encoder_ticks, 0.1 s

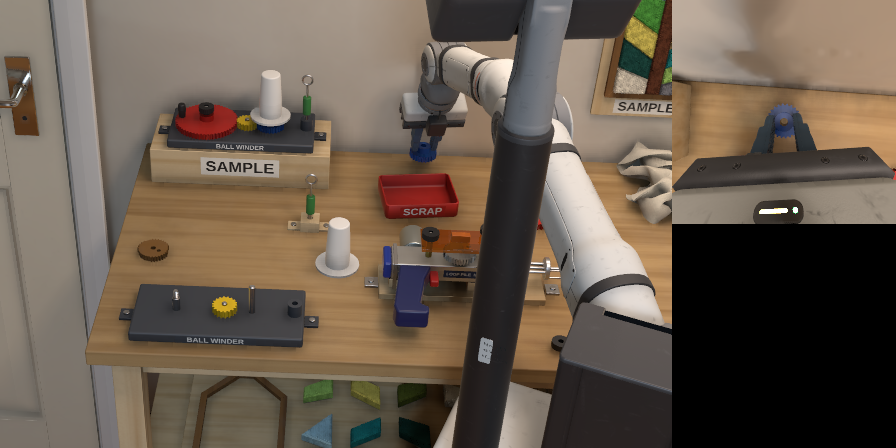R joints -36 69 40 -2 50 6, 736 487 59, 31 20 -93, 52 -85 -1, 24. Torso joints 488. Camera -975 -23 1111, 76 30 -57, 39 -92 4
1637,2831,2498,2027,2615,2111,24,488

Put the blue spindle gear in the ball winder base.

1615,2739,2634,2035,2574,2093,1,488
